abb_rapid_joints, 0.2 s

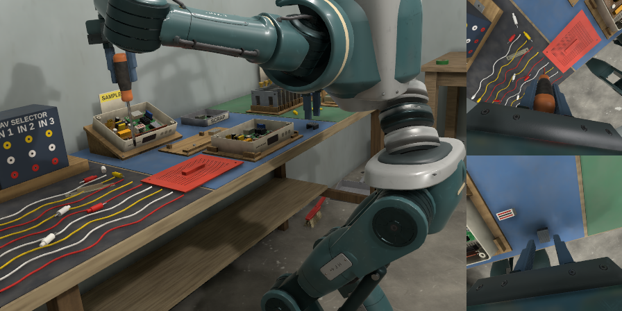R joints 96 70 -109 142 -99 81 -102, 278 -237 42, -1 0 -100, -8 -100 1, 37. L joints 125 68 -103 103 -73 108 -23, 401 360 254, -2 1 -100, -86 -51 1, 29. Torso joints 291. Base. Camera -381 975 376, 60 -74 -31, -79 -61 -8
T_ROB_R: MoveAbsJ [96.0,69.5,-109.2,142.3,-99.0,80.5,-102.1], vmax, fine, tool0;
T_ROB_R: g_MoveTo 37.0;
T_ROB_L: MoveAbsJ [124.9,68.2,-102.6,102.7,-72.5,107.7,-23.5], vmax, fine, tool0;
T_ROB_L: g_MoveTo 28.8;
Set_torso [290.9];
Set_base [0.0,0.0,0.0];

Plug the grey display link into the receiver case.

T_ROB_R: MoveAbsJ [94.9,69.2,-109.7,141.7,-100.4,79.7,-102.1], vmax, fine, tool0;
T_ROB_L: MoveAbsJ [125.0,68.1,-102.6,102.7,-72.5,107.7,-23.5], vmax, fine, tool0;
T_ROB_L: g_MoveTo 0.0;
Set_base [-0.1,0.0,0.0];
